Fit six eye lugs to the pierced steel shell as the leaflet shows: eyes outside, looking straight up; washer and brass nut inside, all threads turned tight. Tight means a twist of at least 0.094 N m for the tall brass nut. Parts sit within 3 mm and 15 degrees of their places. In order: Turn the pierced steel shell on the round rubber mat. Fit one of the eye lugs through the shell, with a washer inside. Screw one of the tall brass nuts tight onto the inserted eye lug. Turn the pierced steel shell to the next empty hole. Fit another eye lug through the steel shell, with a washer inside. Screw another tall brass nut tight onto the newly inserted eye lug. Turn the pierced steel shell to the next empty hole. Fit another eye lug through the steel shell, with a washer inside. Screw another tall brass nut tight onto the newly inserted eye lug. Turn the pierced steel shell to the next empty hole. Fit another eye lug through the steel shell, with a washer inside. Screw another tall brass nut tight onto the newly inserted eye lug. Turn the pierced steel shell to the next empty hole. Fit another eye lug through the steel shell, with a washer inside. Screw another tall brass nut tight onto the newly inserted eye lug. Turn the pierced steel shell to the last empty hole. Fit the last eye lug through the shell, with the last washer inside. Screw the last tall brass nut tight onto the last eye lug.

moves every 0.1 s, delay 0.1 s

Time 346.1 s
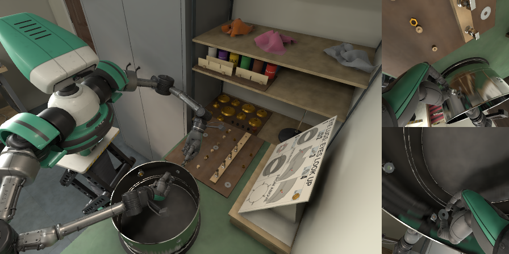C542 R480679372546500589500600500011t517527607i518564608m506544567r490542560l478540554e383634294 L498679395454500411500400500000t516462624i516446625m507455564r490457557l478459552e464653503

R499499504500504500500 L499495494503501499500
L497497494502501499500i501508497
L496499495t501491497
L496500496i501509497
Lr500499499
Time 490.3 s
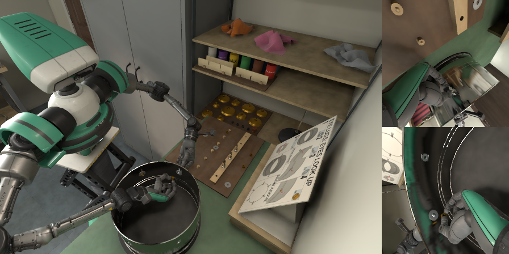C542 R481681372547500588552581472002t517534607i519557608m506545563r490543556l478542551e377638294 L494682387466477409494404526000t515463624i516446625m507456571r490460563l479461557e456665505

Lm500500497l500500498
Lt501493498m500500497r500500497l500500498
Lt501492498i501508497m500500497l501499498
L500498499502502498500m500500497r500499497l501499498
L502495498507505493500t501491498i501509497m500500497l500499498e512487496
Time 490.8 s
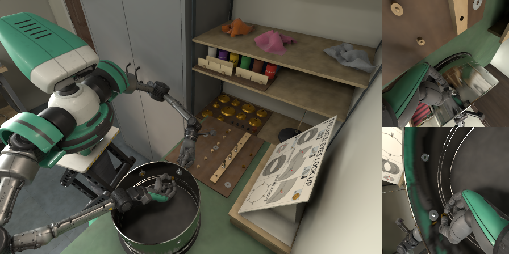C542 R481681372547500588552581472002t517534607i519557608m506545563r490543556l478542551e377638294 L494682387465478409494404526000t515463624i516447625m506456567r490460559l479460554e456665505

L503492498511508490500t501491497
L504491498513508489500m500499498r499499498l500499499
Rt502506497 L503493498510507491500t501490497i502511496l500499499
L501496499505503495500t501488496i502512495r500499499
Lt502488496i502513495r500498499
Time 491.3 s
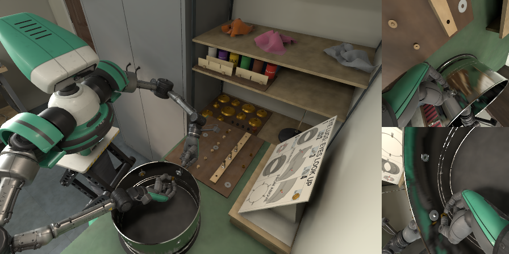C542 R482681372547500588552581472002t518534607i519557608m506545563r490543556l478542551e377638294 L495679386453499412481403511000t515463624i516447626m506455564r490459557l478459552e462658501

Li502512495m500500499
hold
hold
R503496500
R507492500
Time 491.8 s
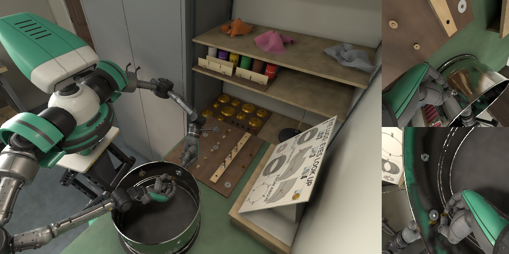C542 R482681372547500588552581472002t519534607i519557608m506545563r490543556l478542551e377638294 L495679386453500412480402511000t515463624i517448625m506455563r490457556l478458551e463657501

R509490501
R509491501501499500500
R506496502
R503500503500500500500
R501503504
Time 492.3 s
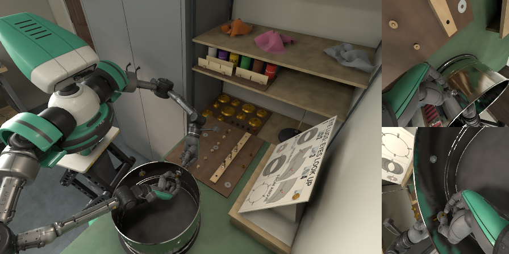C542 R485678373546500589552581473002t519534607i519557608m506545563r490543556l478542551e380637294 L495679386453500412480402511000t515463624i517448625m506455563r490457556l478458551e463657501

R501502504
R501502503
R501502503
R501502502
R501501502
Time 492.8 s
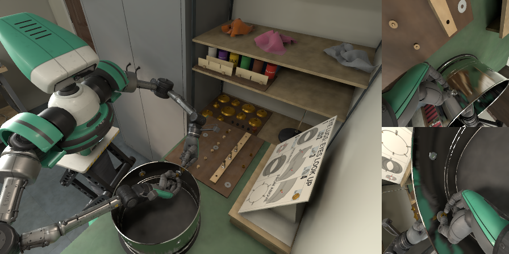C542 R486679375547500588552581473002t519534607i519557608m506545563r490543556l478542551e382639294 L495679386453500412480402511000t515463624i517448625m506455563r490457556l478458551e463657501

R501500503
R501500503
hold
Lt503487496i502511496
Rt500507496i501493497 Lt502489497i501509497
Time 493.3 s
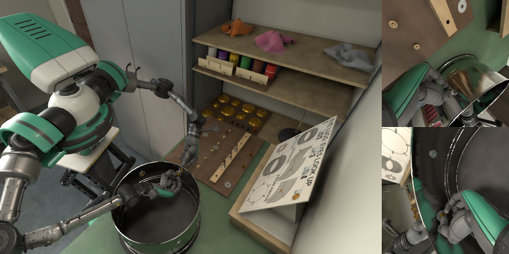C542 R486680376547500588552581473002t519534607i519557608m506545563r490543556l478542551e383639295 L495679386453500412481402511000t515462624i517448625m506455563r490457556l478458551e463657501

Lt502493498i501505498
R500499500 L500499500501501502500t502494498m500500501r500500501
R500499501 L500500500507501513500i501506498m500500502l500500501
R500499502 L500500500514500524500
R500500502 L500499500517500530500t502493498i501507498
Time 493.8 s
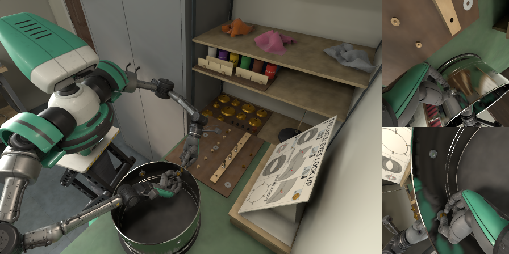C542 R486680376547500588552581472002t519534607i519557608m506545563r490543556l478542551e383639295 L495679387453499412492400505000t515462624i517447626m506455564r490457557l478458552e464657500

R500500502 L499499500518500532500t503491497i501509497
L499499500518500532500t505489497i501510497m500500499l501500499
L499499500517501530500t507488496i502511496r500500499
R500499501 L499500499511501520500t508486495i502511495l500500499
L499499499t508485495i502513495m500500499
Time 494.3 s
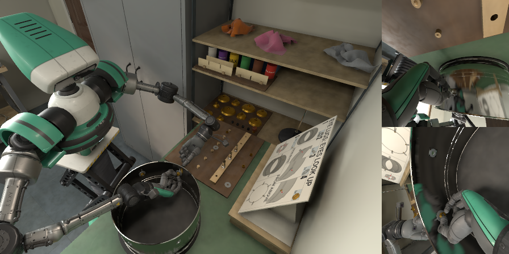C542 R486680377547500588552581473003t519534607i519558609m506545563r490543556l478542551e383640295 L495679387453500412544414476000t512463624i517448626m506455564r490457557l479458551e470654486

Li502512495
Lt505486495
hold
Rt500504498i501495497
Rt500501500i500499500
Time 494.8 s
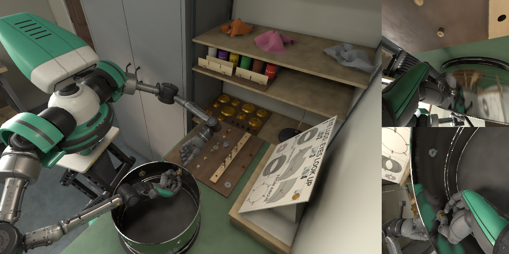C542 R486680377547500588552581473003t519534606i519558609m506545563r490543556l478542551e383640295 L495679387453500412547415475000t516462624i517447625m506455563r490457556l478458551e470654484

R501498501t500499500i500501500
Rt500498500i500502500
Rt500497500i500502500
R499500500t500497500i499503500 Lt503487495i501512495
Rt500495500i499507499m500499503r500499502l500499501 Lt503491497i501508497
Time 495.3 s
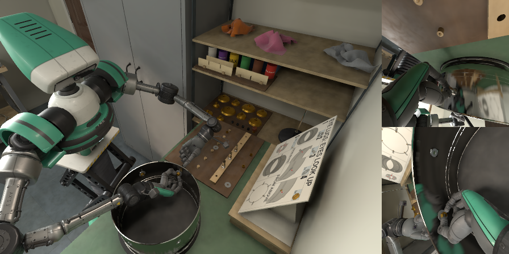C542 R487679377547500588552581473006t518532606i519560609m506545563r490543556l478542551e383640295 L495679387453500412547415475000t516462624i517447625m506455563r490457556l478458551e470654484

Rt499498500i499505499m500499506r500497503l501498505 Lt502494498i500505498
Rr500498506l500499504 Li501505498m500500501r500500501l501500501
Rm500500506r500499504l501498504 L500500500i501506498
Rm500500505l500499504 Lm500500502
R500499500m500499505r500500502l501499504
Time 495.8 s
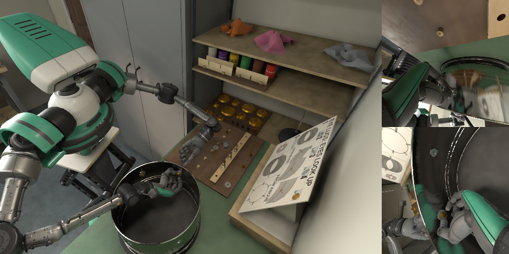C542 R486679377547500588552581473010t518529606i518565608m506544570r490540562l479539556e383640295 L495679387453500412547415475000t516462624i516446626m506455564r490457557l478458552e470654484

Rr500500502l500500503
Ri500499500r500500502
Rr500500502
R501500501r500500502
hold
hold
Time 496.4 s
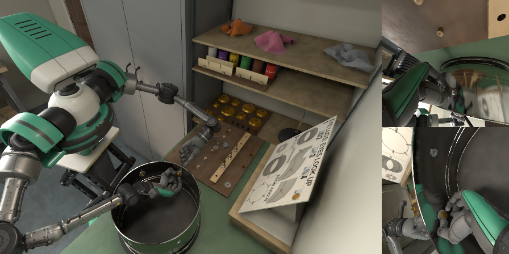C542 R487679377547500588552581473010t518529606i518565608m506543574r490540565l478539559e384640295 L495679387453500412547415475000t516462624i516446626m506455565r490457557l479458552e470654484

Lt500494499i501507498r500501501l500501501
hold
hold
hold
R500500500499500498500t500501500i500499500 L500500500500500499500
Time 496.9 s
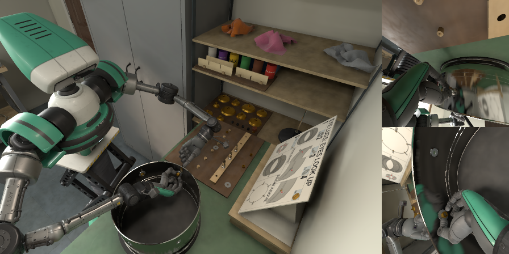C542 R487679377547500588552581473010t518529606i518565608m506543574r490540566l478539559e384640295 L495679387453500412547415475000t516463625i516447626m506455565r490458558l478459553e470654484

R500500500498500496500t500505500i501495500 L500500500499500498500
R500500500498500496500
R499500500499500497500i500495500 L500500500499500498500
R500500501t500502500i500495500 L500499500499500498500
R500500501501500501500i500495500 L500499500498500497500
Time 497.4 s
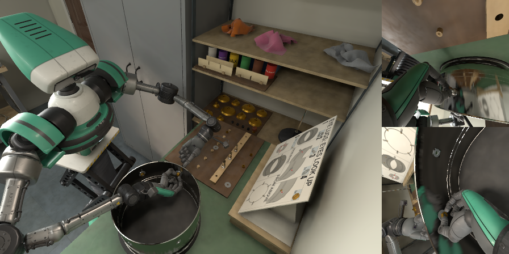C542 R487679377547500588556578471003t518534606i518560608m506543574r490540566l478539559e383642295 L495679387453500412545414476000t516463625i516447626m506455565r490458558l478459553e470654484

R500500500503500506500t500498500i500498499e505490499 L499499500496500493500
R500499500505500510500t501502498i501497497m500500498r500500499l501500499 L499500499493500488500
R500499501508500515500t501506496i501494495m500500497r500500497l501500497 L499500500490500482500e495500519
R499499501510500520500i501494496m500500497 L500500500486500476500
R500498501512500524500t501507497i502492496m500500497r500500497l501500497 L500500500483499471500
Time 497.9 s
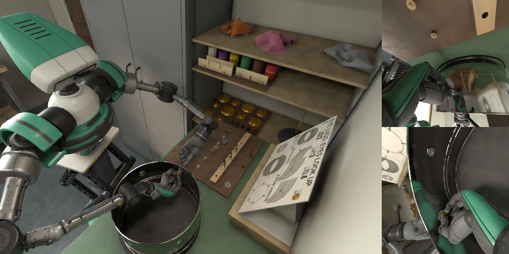C542 R487680377547499588545586477002t518534606i518558608m506543572r490540564l479539558e385637295 L495679386453500412529406484000t516463625i516447626m506455565r490458558l478459553e469654489

R500498501514500527500m500500497r500500497l501500498 L500500500482499468500t500492497i501508497r500499499l500499499
R500498501516500528500m500500497l500500498 L501499500481500466500t500494498i501507498
R500498501516500528500m500500497r500500497l500500498 L501499499481500466500t500492497i501508497
R500498501515499528500 L500499499481499466500t500491497i502510496m500500499e482509522
R501498500515499528500m500500497r500501497l500501498 L500499500481499466500t500489496i502511495m500500498r499500499l501500499
